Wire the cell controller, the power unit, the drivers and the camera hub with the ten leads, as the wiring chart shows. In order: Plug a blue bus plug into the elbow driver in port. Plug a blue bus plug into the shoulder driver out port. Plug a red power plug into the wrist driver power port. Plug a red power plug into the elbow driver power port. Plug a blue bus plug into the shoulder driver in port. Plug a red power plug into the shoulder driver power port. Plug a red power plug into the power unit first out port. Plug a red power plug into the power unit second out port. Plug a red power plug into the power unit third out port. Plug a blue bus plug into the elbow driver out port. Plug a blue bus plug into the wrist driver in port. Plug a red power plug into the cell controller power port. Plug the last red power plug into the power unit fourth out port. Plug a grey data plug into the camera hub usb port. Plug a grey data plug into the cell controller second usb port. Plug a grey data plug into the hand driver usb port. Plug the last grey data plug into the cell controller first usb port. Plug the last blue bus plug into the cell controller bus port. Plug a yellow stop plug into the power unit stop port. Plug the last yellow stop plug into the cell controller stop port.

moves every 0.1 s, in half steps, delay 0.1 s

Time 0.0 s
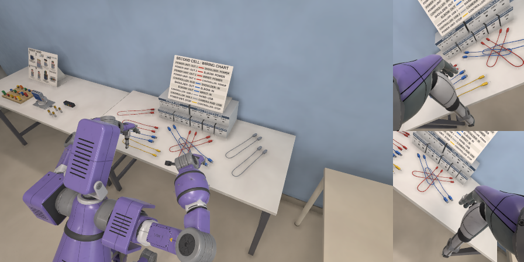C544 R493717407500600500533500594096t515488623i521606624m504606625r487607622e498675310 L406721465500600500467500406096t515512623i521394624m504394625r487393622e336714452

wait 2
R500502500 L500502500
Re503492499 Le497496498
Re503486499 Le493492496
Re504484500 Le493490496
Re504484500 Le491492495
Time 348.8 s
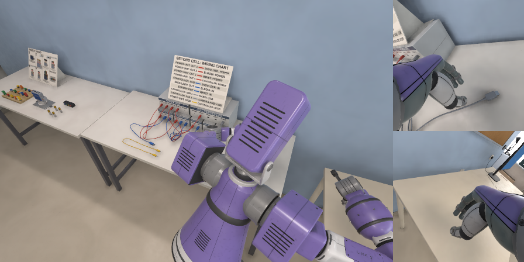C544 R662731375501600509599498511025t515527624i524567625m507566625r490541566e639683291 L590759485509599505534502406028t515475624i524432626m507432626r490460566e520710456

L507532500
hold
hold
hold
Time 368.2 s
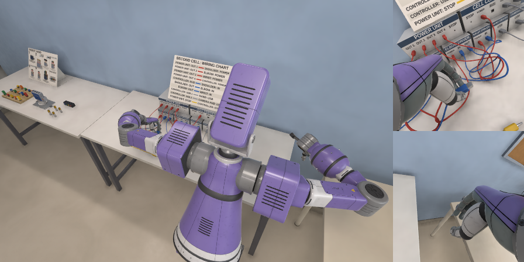C544 R639731438498600509590498544025t515527624i524567625m507566625r490541566e645683352 L431756522523596488449502414010t516465624i523440625m506441625r490458556e418688441

L578448553492498486500
L581450551492494486500
L580456545496484488500
L575462538496474491500
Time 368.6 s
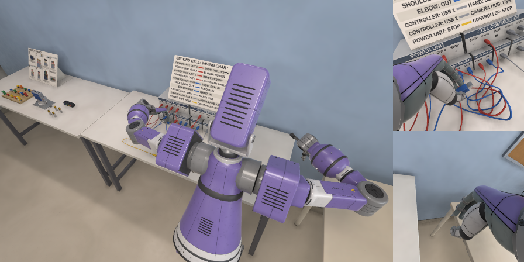C544 R639731439498600509590498544025t515527624i524567625m507566625r490541566e645683352 L448746533533593484454501411010t516465624i523440625m506441625r490458556e424691448

L565468527499468495500t500481493m500510495r500499500
L554476518499464497500
L551480512499462497500
L549482508501462498500
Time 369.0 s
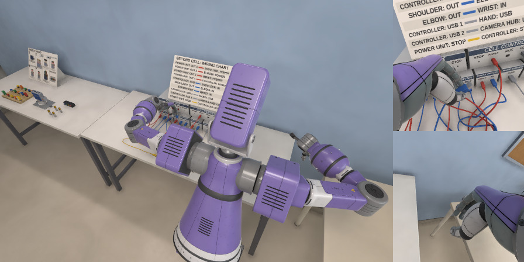C544 R639731439498600509590498544025t515527624i524567625m507566625r490541566e645683352 L460740538538592492478501402010t515465624i523440625m507441625r490457556e422687446

L547486503502462501500
L547488500501464503500
L546488497500464504500
L543490495500462504500
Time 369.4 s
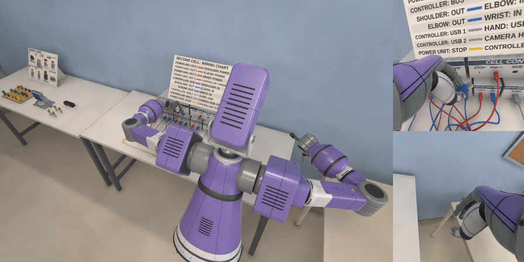C544 R639731438498600509590498544025t515527624i524567625m507566625r490541566e645683352 L470737538537593503504501400010t515465624i523440625m507441625r490457556e420684445

L538494495499462506500
L535494493498464508500
L534496490499464509500
L533498487498464511500e528524524
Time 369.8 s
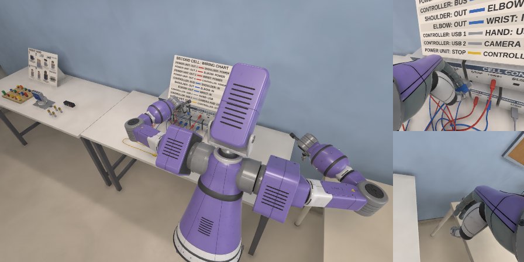C544 R639731439498600509590498544025t515527624i524567625m507566625r490541566e645683352 L478736537530595511531502405010t515465624i523440625m507441625r490457556e424688448

L530498488497464510500e535524530
L529500487494464510500
L527502486494464510500
L525504485492464509500
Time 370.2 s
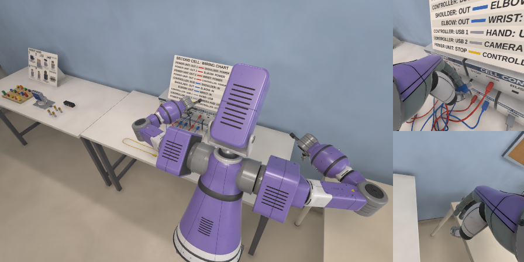C544 R639731439498600509590498544025t515527624i524567625m507566625r490541566e645683352 L484736534519597515555502416010t515465624i523440625m507441625r490457556e432694455

L521504485492466509500
L520504486493466508500e550512530
L520506486493464508500e550508530
L516504489491464507500
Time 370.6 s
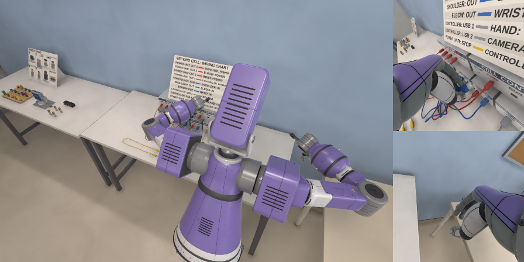C544 R639731439498600509590498544025t515527624i524567625m507566625r490541566e645683352 L488737531510598515575502434010t515465624i523440625m507441625r490457556e442697461

L513506489492464505500
L512504491493466503500
L510506492495472504500
L508504495496480502500
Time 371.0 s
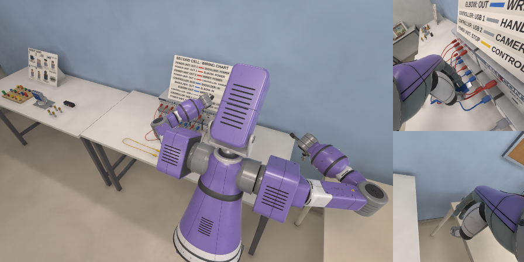C544 R639731439498600509590498544025t515527624i524567625m507566625r490541566e645683352 L490738529504599512589502454010t515465624i523440625m507441625r490457556e452700465

L504502498499490502500
hold
hold
hold
B500497500
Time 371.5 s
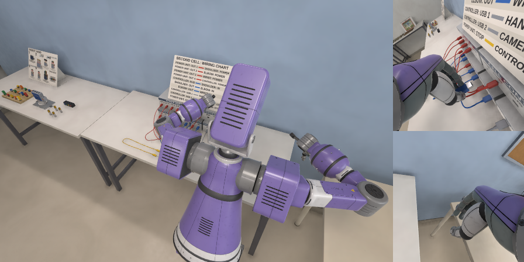C544 R639731439498600509590498544025t515527624i524567625m507566625r490541566e645683352 L490738529503599512591502458010t515465624i523440625m507441625r490457556e454700465

B499491499
B498483498
B498476498
B498473498
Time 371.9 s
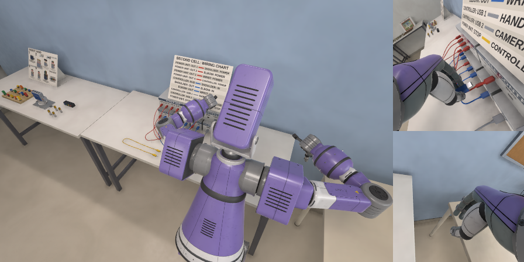C544 R644731435498600509590498544025t515527624i524567625m507566625r490541566e651683349 L496738526503599511590502457010t515465624i523440625m507441625r490457556e460700462

B498476498
B499483499
hold
Lt500481493i500509497m499511494
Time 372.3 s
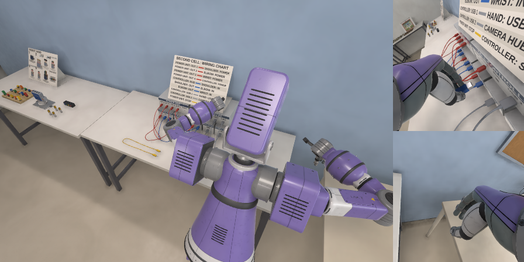C544 R652731430498600509590498543025t515527624i524567625m507566625r490541566e657683344 L504738522503599512590502457010t515465624i523440625m507441625r490457556e467700459

L496502502498500499500
hold
hold
hold
